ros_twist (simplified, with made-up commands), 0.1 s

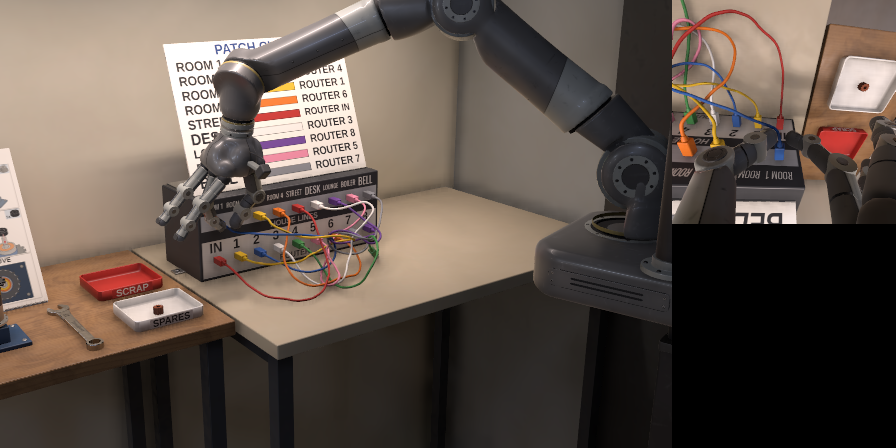R 721 291 136, 21 -1 -98, 23 97 4, 10, tips 0 -21 175, 30 113 166, 0 12 176, -30 118 163. Base. Camera -402 1373 604, 59 -75 -29, -78 -62 0

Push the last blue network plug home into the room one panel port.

twist: {linear: {x: -0.141, y: -0.109, z: 0.067}, angular: {x: 0.02, y: 0.03, z: -0.61}}
gripper: {position: 0.034}
thumb: {thumb_x: 0.000, thumb_y: 0.000, thumb_z: 0.000}
index: {index_x: 0.000, index_y: 0.019, index_z: -0.022}
middle: {middle_x: 0.000, middle_y: -0.030, middle_z: 0.003}
ring: {ring_x: 0.000, ring_y: 0.010, ring_z: -0.014}
cmd_vel: {linear: {x: 0.000, y: 0.000}, angular: {z: 0.00}}
